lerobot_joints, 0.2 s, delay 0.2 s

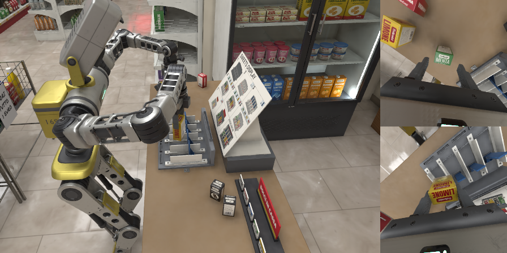R joints 110 26 -93 103 -71 91 -82, 394 -60 196, 0 0 -100, 36 93 -1, 56. L joints 116 75 -114 114 -83 89 69, 378 345 123, 0 0 -100, 51 -86 0, 70. Torso joints 407. Base. Camera 368 -940 844, 6 79 -61, 100 -9 -1
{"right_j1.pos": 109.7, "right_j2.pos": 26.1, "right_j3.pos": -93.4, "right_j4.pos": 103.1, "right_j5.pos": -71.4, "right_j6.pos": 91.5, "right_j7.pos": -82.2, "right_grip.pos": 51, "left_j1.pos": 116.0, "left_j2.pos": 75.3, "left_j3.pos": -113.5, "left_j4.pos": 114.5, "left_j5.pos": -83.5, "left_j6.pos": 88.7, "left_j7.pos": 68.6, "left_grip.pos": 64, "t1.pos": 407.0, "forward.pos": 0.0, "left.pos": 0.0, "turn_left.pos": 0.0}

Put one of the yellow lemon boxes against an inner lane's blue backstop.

{"right_j1.pos": 103.0, "right_j2.pos": 17.0, "right_j3.pos": -94.1, "right_j4.pos": 97.8, "right_j5.pos": -78.0, "right_j6.pos": 88.1, "right_j7.pos": -100.2, "right_grip.pos": 46, "left_j1.pos": 116.0, "left_j2.pos": 75.3, "left_j3.pos": -113.5, "left_j4.pos": 114.5, "left_j5.pos": -83.4, "left_j6.pos": 88.7, "left_j7.pos": 68.6, "left_grip.pos": 64, "t1.pos": 407.0, "forward.pos": -0.1, "left.pos": 0.0, "turn_left.pos": 0.0}
